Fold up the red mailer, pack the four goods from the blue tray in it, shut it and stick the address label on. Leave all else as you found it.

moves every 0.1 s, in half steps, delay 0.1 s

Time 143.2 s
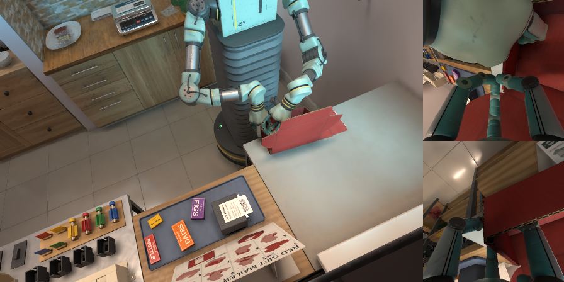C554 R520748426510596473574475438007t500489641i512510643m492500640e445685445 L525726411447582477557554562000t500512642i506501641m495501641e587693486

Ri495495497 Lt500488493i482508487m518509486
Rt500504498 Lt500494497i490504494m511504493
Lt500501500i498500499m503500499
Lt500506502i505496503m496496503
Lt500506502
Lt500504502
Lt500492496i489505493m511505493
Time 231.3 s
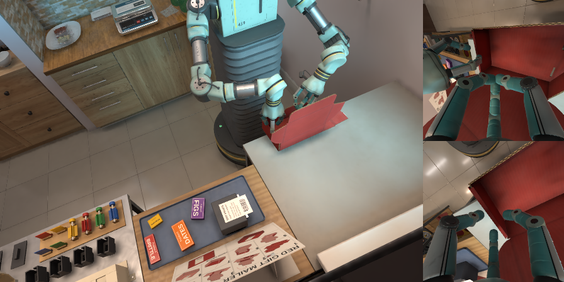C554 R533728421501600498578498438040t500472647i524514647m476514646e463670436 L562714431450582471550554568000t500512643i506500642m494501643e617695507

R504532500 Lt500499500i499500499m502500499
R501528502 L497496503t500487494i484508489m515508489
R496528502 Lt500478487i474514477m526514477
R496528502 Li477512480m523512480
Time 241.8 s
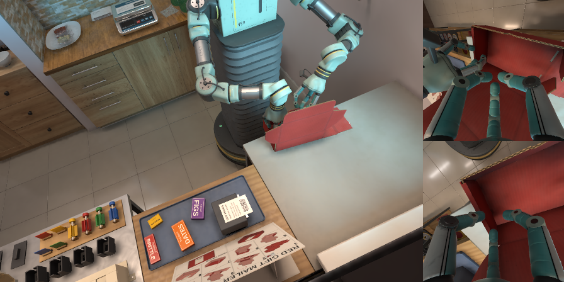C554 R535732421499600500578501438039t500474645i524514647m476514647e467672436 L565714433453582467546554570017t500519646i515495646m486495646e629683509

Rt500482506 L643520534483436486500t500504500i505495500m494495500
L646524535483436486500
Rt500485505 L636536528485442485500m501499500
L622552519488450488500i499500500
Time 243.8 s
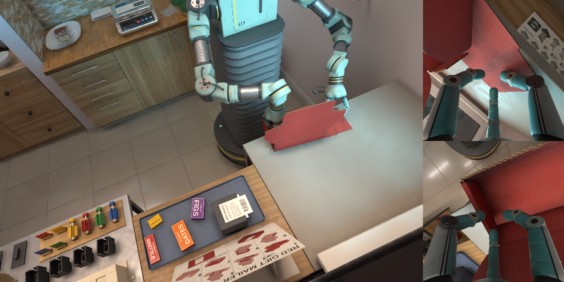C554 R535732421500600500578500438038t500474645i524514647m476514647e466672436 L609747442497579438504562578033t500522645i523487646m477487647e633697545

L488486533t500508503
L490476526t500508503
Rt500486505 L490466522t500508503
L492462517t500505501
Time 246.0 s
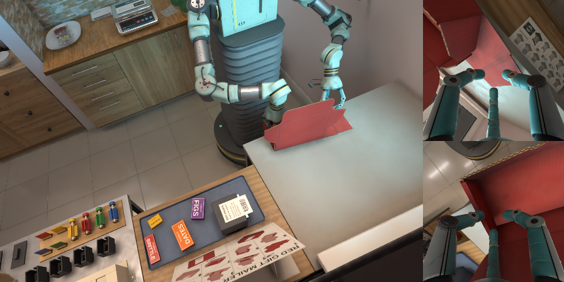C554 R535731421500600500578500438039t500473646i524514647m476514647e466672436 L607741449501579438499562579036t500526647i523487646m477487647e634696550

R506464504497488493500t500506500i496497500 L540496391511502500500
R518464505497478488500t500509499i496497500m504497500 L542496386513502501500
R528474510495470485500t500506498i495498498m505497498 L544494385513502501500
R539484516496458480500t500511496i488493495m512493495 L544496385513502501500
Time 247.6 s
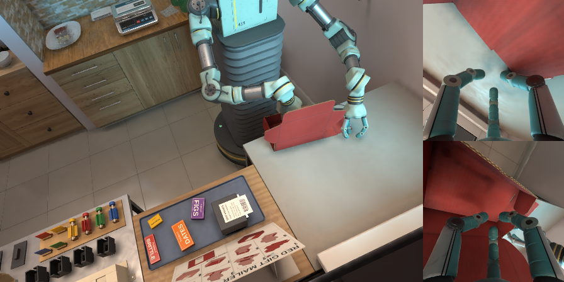C554 R560728428537593508590462520024t500480647i517510647m482510647e471684443 L621748414500587450500550587034t500522645i523487646m477487647e625692514

R493546509500488500500 L494500557500482500500t500506503
R492546508500488500500 L493500560500480500500t500507502
R492546508500488500500 L492502556500480500500t500507502
R492546508500488500500 L494502546500484500500t500508502
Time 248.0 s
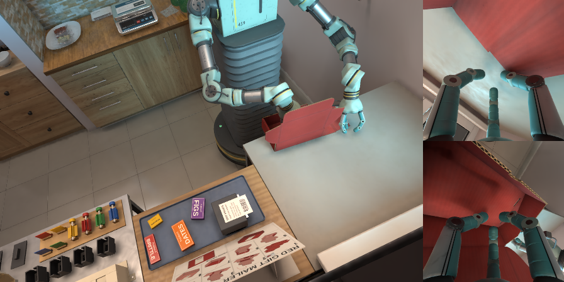C554 R559735429536593511589462527024t500480647i517510647m482510647e471687445 L620748422504586450493550586034t500523646i523487646m477487647e627695521

R494544507499490498500 L495500533
R494532507 L498486516t500509503
R497516503500496500500 L500470504
R496504502 L495450509
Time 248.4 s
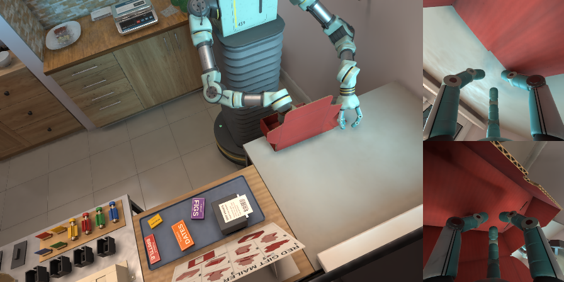C554 R558742430536592513587462532024t500480647i517510647m482510647e471691448 L620747427507586450487550585035t500525646i523487646m477487647e628696526

L491436519t500504501
L490446522t500497499
Lt500495498
L494484507t500495498
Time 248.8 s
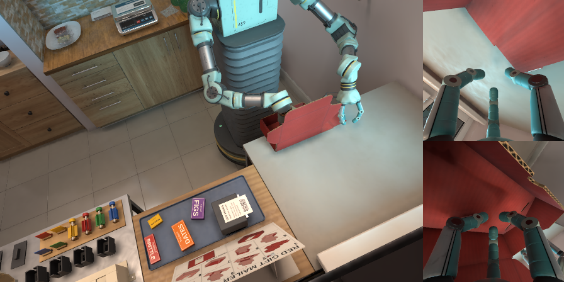C554 R558743430535593514587462532024t500480647i517510647m482510647e472691448 L619740429508586450487550585040t500532648i523487646m477487647e631693527

R498498501 L496492502t500497499
hold
hold
R497504503 L485498535493502499500t500504500i504498500m496497500
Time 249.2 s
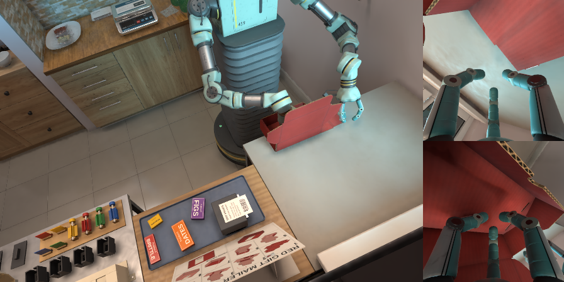C554 R558743430535593514587462532024t500480647i517510647m482510647e472691448 L619738429508587450487550585036t500526647i523487646m477487647e632693527

R496510506 L471498569483504496500t500506500i505497500m495497500
R495516509499502498500 L456500604474506496500t500505500
R495518509 L447498623468508497500
R494516507 L442498632466508497500
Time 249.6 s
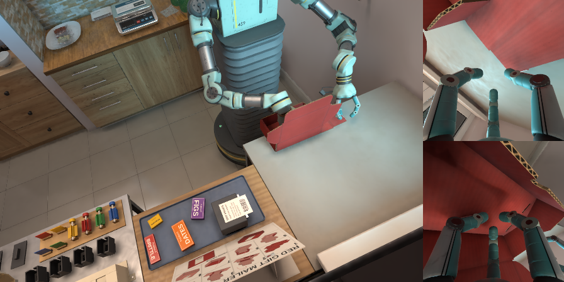C554 R558745430535593514587462532024t500480647i517510647m482510647e472692448 L616739437508583445489556582046t500531647i527485646m473485647e634694536

R495514504 L441500635465508495500
R496512502 L437504632463506496500
R498510501 L437514626463504494500
R498510501 L436532613461500495500
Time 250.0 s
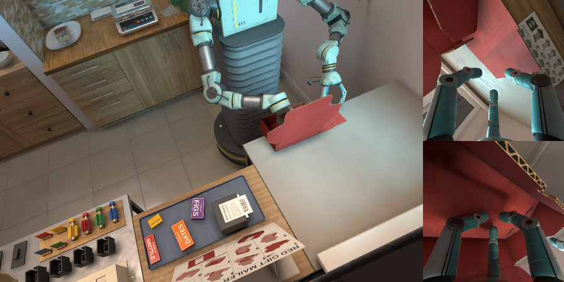C554 R558747431536592513587462532024t500480647i517510647m482510647e471694450 L608739457507572431493570571048t500532647i528484646m472484647e634696561

R498510501 L439552594461494495500
R499512503 L447570569458488494500
R499514503t500497501 L460584544457486492500
R499514503t500496502 L474586520457486491500
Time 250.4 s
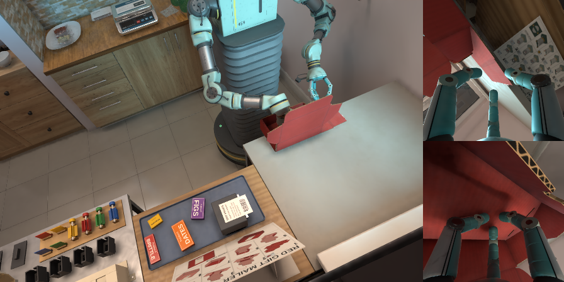C554 R558748431536592513587462532022t500483645i517510647m482510647e471694450 L599745472510555417493583555048t500532647i528484646m472484647e622702583

R499516503t500494503 L485582505459486492500
R500516504t500493504 L492572491468490492500e304574516
R502520504t500491504 L500554476e358556485
R502522504t500489505 L510532458491498495500e429538461
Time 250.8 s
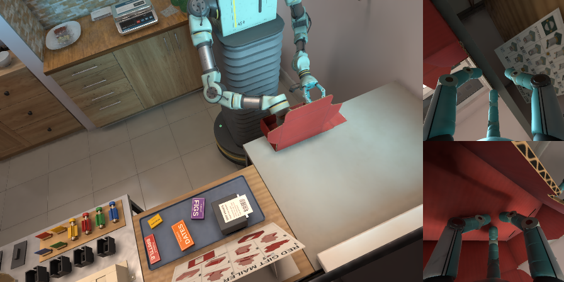C554 R557749431536592513587462532021t500486644i517510647m482510647e472694450 L596757473518535408492594534048t500532647i528484646m472484647e593715593

R502524506t500487506 L518514446e490524448
R502524506t500485507 L520504450497498499500e516516452
R502524506t500483507 Le519508468
Rt500481508 L508498483
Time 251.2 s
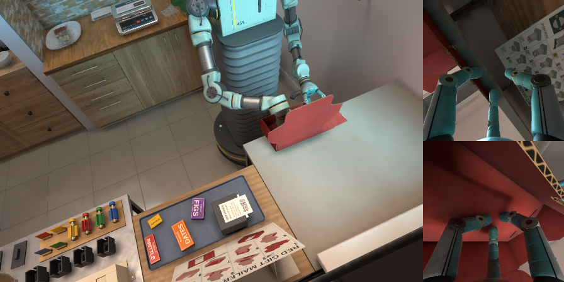C554 R557750430536592512587462532019t500488642i517510647m482510647e472694451 L598761466520531407494595530048t500532647i528484646m472484647e585720587

Rt500479509 L504498494500500500500
Rt500477509
Rt500475509 Li499498501
Rt500473510
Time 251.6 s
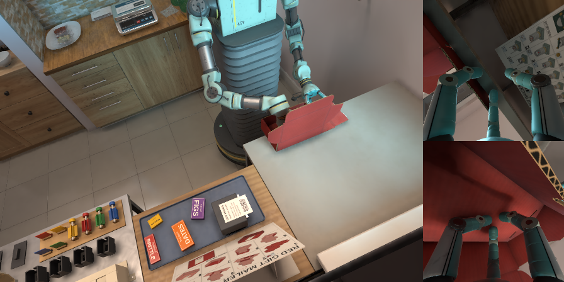C554 R558750430536592512587462532019t500488642i517510647m482510647e472694451 L599761464520530407494595530047t500532647i528485646m472484647e586720585

Rt500472510 L506484498503504501500t500503500i502496501m498498500
R499524507501500502500t500471510 L514458496507510501500i503495500
Rt500470509 L517436493512516503500t500507500i507493500m494496500
Rt500470509 L510422489518522507500t500505500i506492500
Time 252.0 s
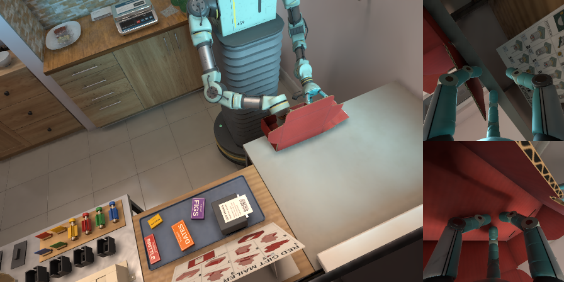C554 R558749430537592512587461532020t500486644i517510647m482510647e472694450 L600759464518532407495595532052t500535647i530487647m471483647e591719585

Rt500469509 L498430490518514521500t500505500i508489500m495497500
L481454497515496539500t500503500i506489500
Rt500469508 L466476502512476558500t500504500i507489499m496498500
Rt500469508 L460486502508462568500
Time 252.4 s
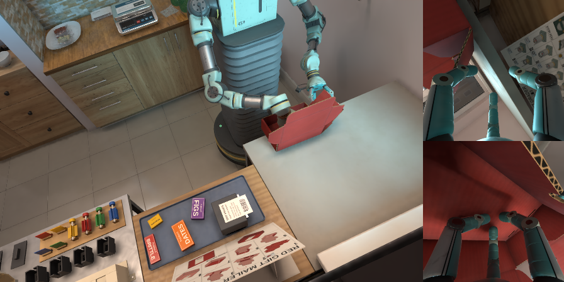C554 R559749430536592512587462532021t500485644i517510647m482510647e472694450 L599749463509541409485591540066t500541647i536479647m465480647e613709582

Rt500469508 L457490501506456574500t500504500i507493499m496498500
Rt500469508 L458494503506454574500
L458494503506454574500t500504500i507497500m497498500e420540498
L460494502506454574500e419538494
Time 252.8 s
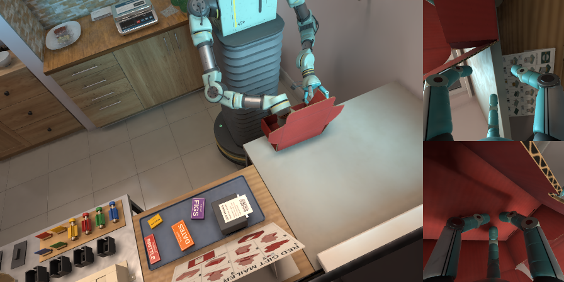C554 R559749431536592512587462532022t500484644i517510647m482510647e473694450 L593748463512549413444575535076t500545647i541472646m461478647e605714582

Rt500469508 L460494502506452574500t500504500i506499500m497498500e415536489
L460494502507452576500e409534487
Rt500468508 L454488498507454567500t500501500i503502501
L446480491507458556500i501503501
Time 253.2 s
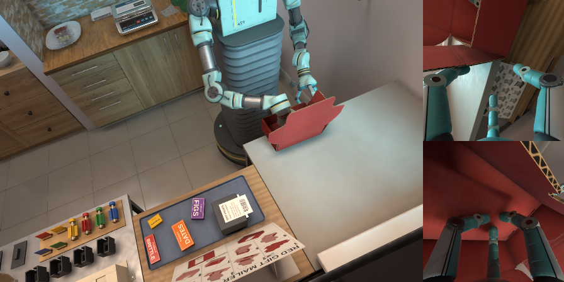C554 R559749431536592512587462532022t500484644i517510647m482510647e473694450 L587748464512556418412545518084t500549647i546471646m459476647e592720581

L441466484503464538500i500504501
L446456482500470520500
L458446483492478501500t500503500i502502500m497499500
L476438489485486485500
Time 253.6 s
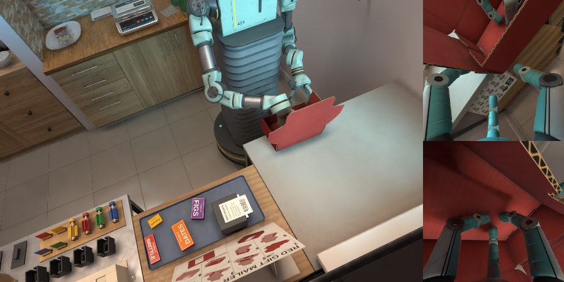C554 R559749431536592512587462532022t500484644i517510647m482510647e473694450 L579743462516560422403526501083t500548647i544473647m458476647e574725576

Rt500468508 L484442489484502468500t500499500i499503500m500500499e475500502
L483450486488520453500t500498500m501500500e520500502
L481466482495536443500t500496500i496503500m503501500e565498494
L483480481501548438500t500497500i497503500m505502500e599496487
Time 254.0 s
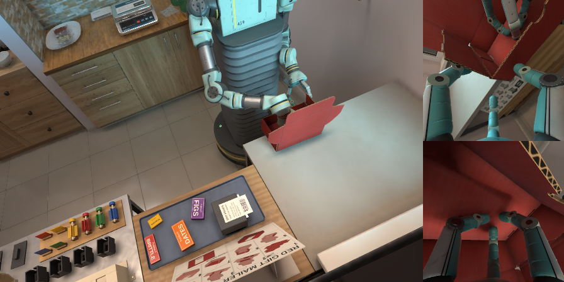C554 R559749431536592512587462532022t500484644i517510647m482510647e473694450 L576735460523551417409541500082t500549647i542474647m457475646e566726575

Rt500467508 L488492481509556440500t500490499i490508498m513507498e625488481
L493500483514560442500t500483497i482514495m521512495e642480471
L500506485518566451500t500501500i502503500m499500500
L504512485523572464500t500506501i507501501m492496502
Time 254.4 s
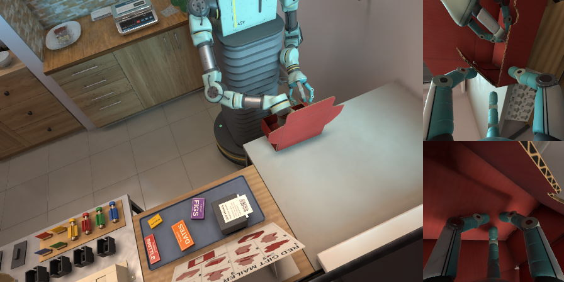C554 R559749431536592512587462532022t500483644i517510647m482510647e473694450 L574733457515548413430567525053t500536645i530479645m473484644e583725572

L509512485528576475500i512499502
L511512484531578482500i510501501
L513510484536578487500i507503501
L515508485542574491500
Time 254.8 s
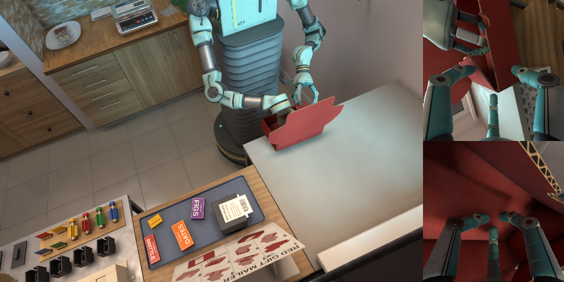C554 R559749431536592512587462532022t500483644i517510647m482510647e473694450 L574735454489559420457570557074t500544647i540475647m462478647e610716563

L517504484550570496500
L519502483556564499500i500503500
L519500483562562501500i498503499
L516498482562560501500i497503499
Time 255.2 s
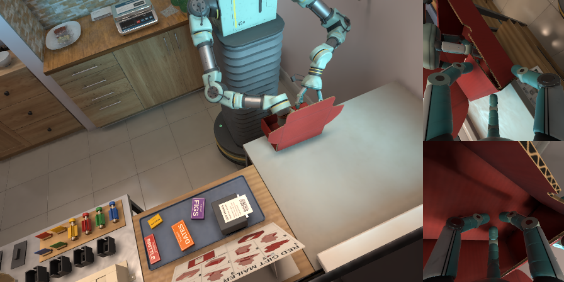C554 R559749431536592512587462532022t500483644i517510647m482510647e473694450 L576737453466577446486552584076t500545647i544477647m461478647e632698546

L513496484556550499500t500497499i496501499m504502499
L506496484543536494500t500494499i492502499m508505498
L503498486532522488500t500494499
L500502489521512482500
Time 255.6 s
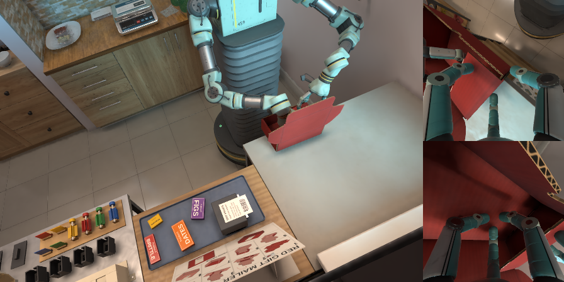C554 R559749431536592512587462532022t500483644i517510647m482510647e472694450 L578738451457588479509527596069t500541646i541477646m465481646e636686527

L498506490515506478500m504501500
L497508493511502476500
L496508491509500476500
L495508493509500474500
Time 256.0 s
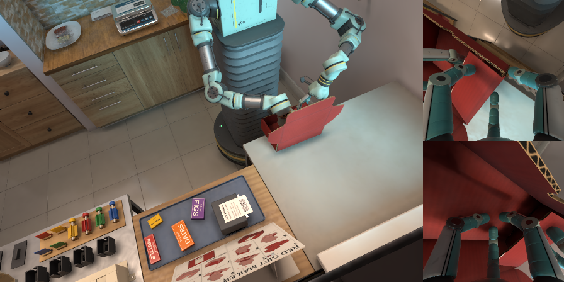C554 R559749431536592512587462532022t500483644i517510647m482510647e472694450 L578739450467594488515518597063t500538645i539479646m468483645e634683518

L495510493506500473500
L496512495501498473500
L497516497494498472500
L496520500487496471500
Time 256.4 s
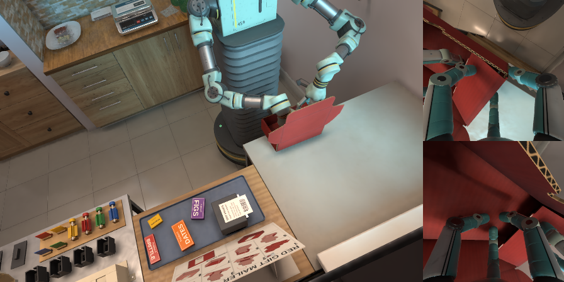C554 R559749431536592512587462532022t500483644i517510647m482510647e472694450 L578740449478597491517513598061t500538645i538479646m469483645e632682512

L494522501482496469500t500494500i494503500m505502500
L494522502481496467500
L494522502479496468500i494503500
L494522501479496468500t500496500i495502500m504502500
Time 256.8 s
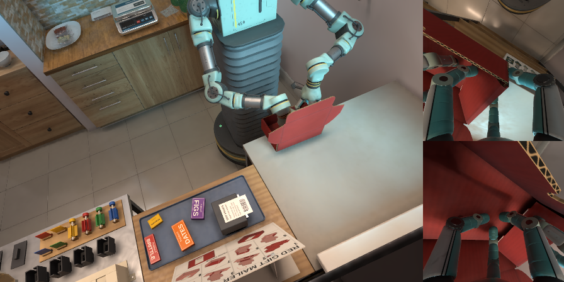C554 R559749431536592512587462532022t500483644i517510647m482510647e472694450 L579743449496598482517519597054t500534646i534481646m472484645e630684510

L494520501483496475500t500495499i495502499m505502499
L494514501488498483500i495502499m505502499
Lt500495500i495503500m506502499
Lt500494500i495503500m506503499
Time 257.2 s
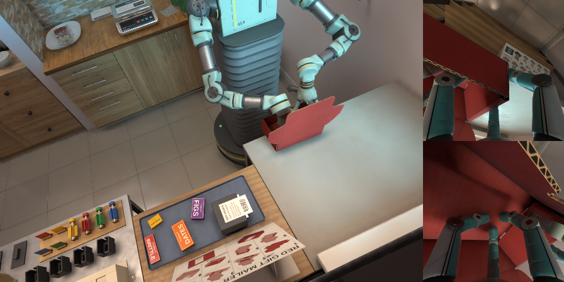C554 R559749431536592512587462532022t500483644i517510647m482510647e472694450 L579746449509596473519525595047t500531645i530483645m474486645e627687510

Lt500494499i494504499m508503498
Lt500492498i492504498m509504497
Lt500491498i491505498m510504497
Lt500490498i491505498m511505497
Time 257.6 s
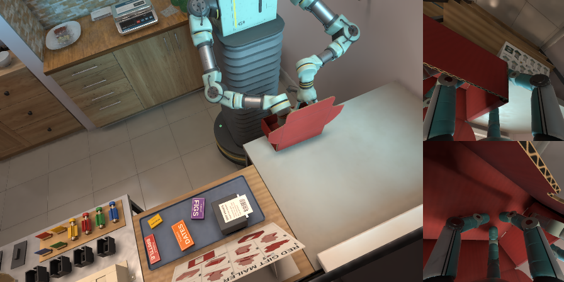C554 R559749431536592512587462532022t500483644i517510647m482510647e472694450 L579746449510596473519525595040t500528645i526485645m477489645e627687510

Lt500490497i490505497m511505496
Lt500489497i490506497m512505496
Lt500488496i489506496m513505495
hold
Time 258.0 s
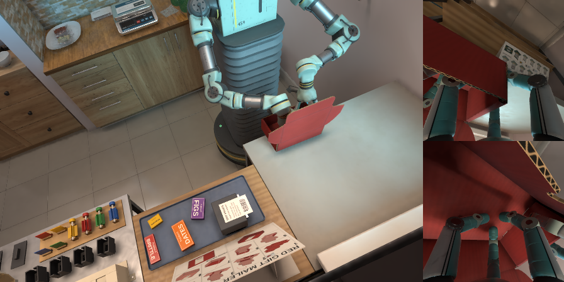C554 R559749431536592512587462532023t500483645i517510647m482510647e472694450 L579746449511596473519525595031t500525645i522487644m481493644e627687510

Lt500487496i489507496m513504495
L495500498t500486495i487508494m514504494
L498500496t500485494i486508493m515504493
L500502496i485509493m515505493
L503502497t500485493i484510492m516505492
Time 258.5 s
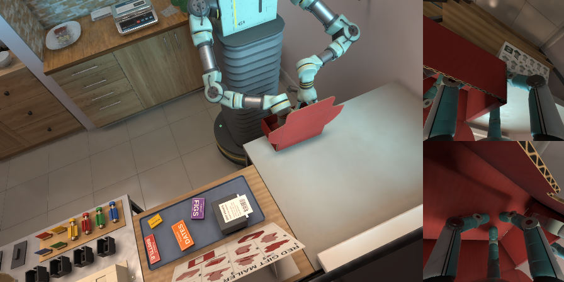C554 R559749431536592512587462532022t500483645i517510647m482510647e472694450 L580746450510596473519525595028t500523645i522487644m483495643e627687510

L501500497498502501500
Lt500485493i482510491m516504491
L497498499t500485493i481510491m516504491
L497496497t500485493i480511490m516505491
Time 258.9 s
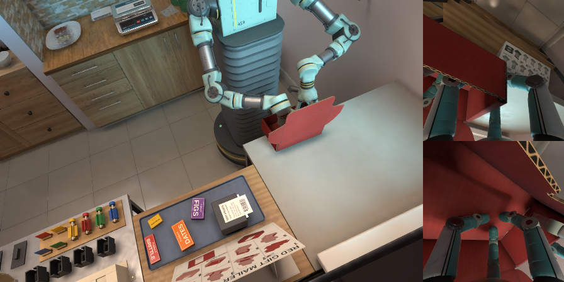C554 R559749431536592512587462532022t500483644i517510647m482510647e473694450 L580746449510596472520525595024t500520644i522488644m486497642e627687511

L497494497t500485492i478512489m517505490
L497494497500498500500
L497492497t500484491i477513487m517504490
Lt500483491i476514486m518503490
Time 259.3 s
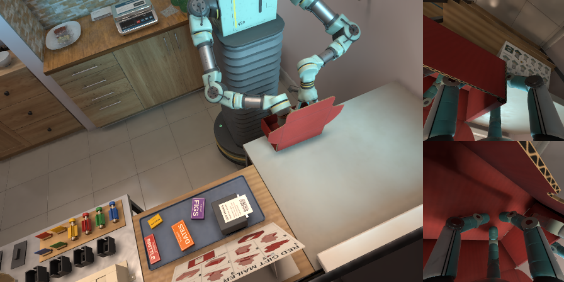C554 R559749431536592512587462532022t500483644i517510647m482510647e472694450 L580746449510596472520525595021t500519644i522488644m488499641e627687511

L495490498t500483491i475514485m518503489
Lt500480490i471516483m521505488
L494488496
Lt500479489i471516482m521505487
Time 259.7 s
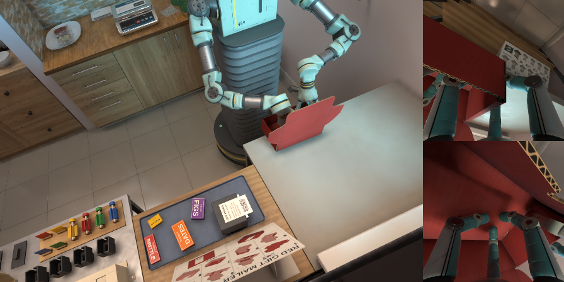C554 R559749431536592512587462532022t500483644i517510647m482510647e472694450 L581746449510596473520525595017t500517643i520489643m490500640e627687511

L489486496t500481490i475514484m520504488
Rt500468507 L489484496i479511487m519506487
Li479511486
L489484496t500482489m520506486
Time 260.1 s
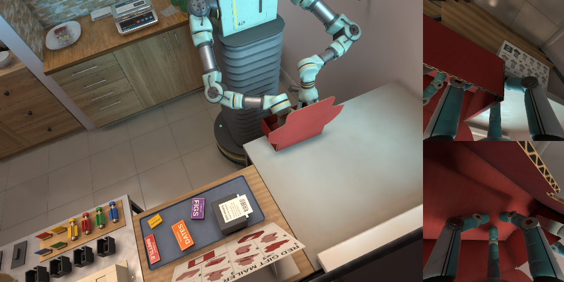C554 R559749431536592512587462532023t500483644i517510647m482510647e472694450 L581746449511596473520525595005t500512643i512494642m494501640e628687511

Rt500469508
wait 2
Rt500470508 L491496495
R491528504 L496506495t500480488i476512483m521507484
R495512504
R500492504503502501500t500470509 L496506495
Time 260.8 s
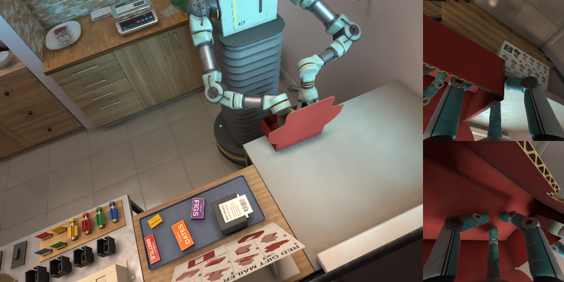C554 R559749431536592512587462532023t500482644i517510647m482510647e472694450 L581746449511596473520525595005t500511643i512494642m494502640e628687511

R502470504
R501448502503504501500t500488505i499499500m501500500e501482487
R503410501502506499500t500496501e498466475
R512374502503510497500t500517497i496498500m503498500 L498504501500500500500
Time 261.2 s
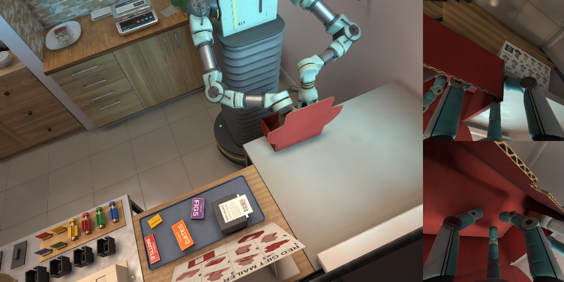C554 R560745431535593513587462531034t500465652i517510647m483510647e473692449 L581746449510596472520525595004t500510643i512493642m494501640e627687511

R531368506509522492500t500520496i495498500m504498500
R550388511516536487500t500516496i495497500m504498500 Lt500482489
R576412515526552480500t500512498i495497500m504498500 Li477515483
R594430516531564476500t500508499i495497500m504497500
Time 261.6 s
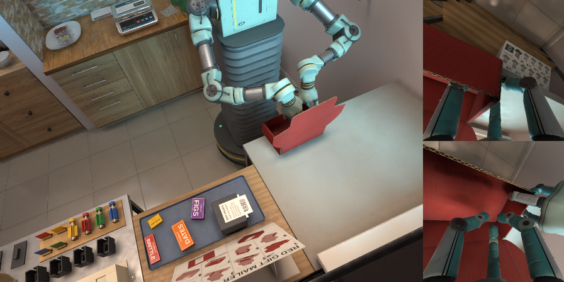C554 R563727431540591512589458521016t500484648i513508647m486508647e473685444 L580746448510595472520525595003t500510642i512492642m494501640e627687511

R594460516529560476500t500506500i495497500m504497500
R587494514524550481500t500506500i495497500m504497500
R567530512514532487500i495497500m505498500
R548550510t500503499m505498500
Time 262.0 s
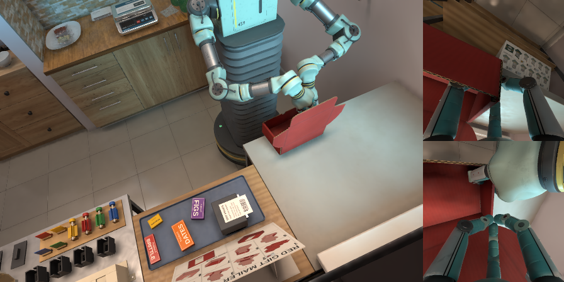C554 R578719433554584511584448486003t500493647i508505647m490505647e480686446 L580746448510595472520526595003t500510643i512492642m494501640e627687511

R527546506i496497499m505497500
R512528503t500506497i493496496m505497497
hold
Ri494496496
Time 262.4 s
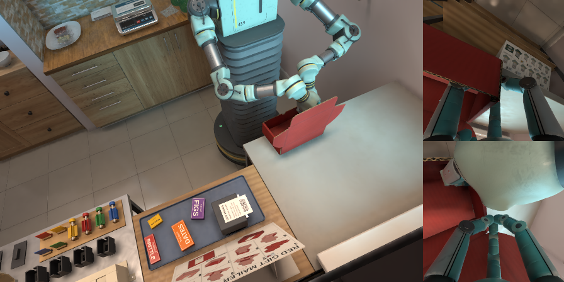C554 R584726434557582509581446479000t500493648i507504648m493504648e485690450 L580746448510595472520526595003t500509642i512492642m494501640e627687511

Ri494495496m505497497
hold
hold
Rt500505497i494496496
hold
R496498502
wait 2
Rt500504498i494497497
hold
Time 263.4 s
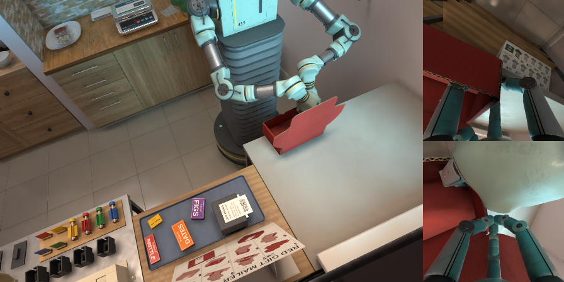C554 R584727434557582509581446479000t500494647i506505648m493504647e485690450 L580746448510595472520526595003t500509642i512492642m494501640e627687511

hold
R503510497500492500500
R506522493500484500500i495497497
R507528495500484500500
R504528498
R500526500
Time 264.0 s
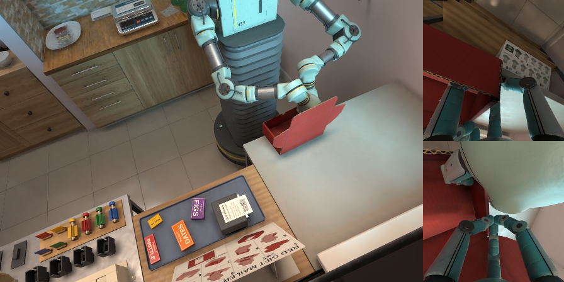C554 R585729433556582512582446483000t500494647i506505648m493505647e486690450 L580746448510595472520526595003t500509642i512492642m494501640e627687511

R498528501t500507495i489494493m510494493
R497532499t500515489i478486482m522487483
R497534499t500522482i468480469m531481471
R497532499i469480469m531480471
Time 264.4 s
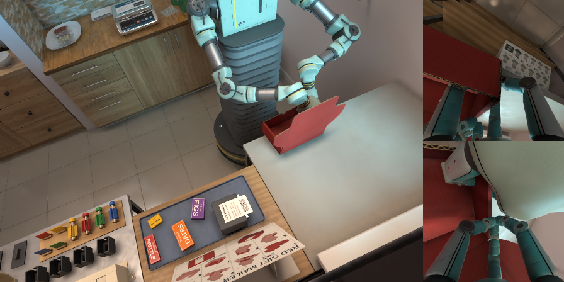C554 R586732434557581514582445485000t500498644i505507647m494506646e487691451 L581746449510595472520526595003t500509642i512492643m494501640e627687511

Rt500518486i470480470m530480472
Rt500518487i470479470
Ri469478470
hold
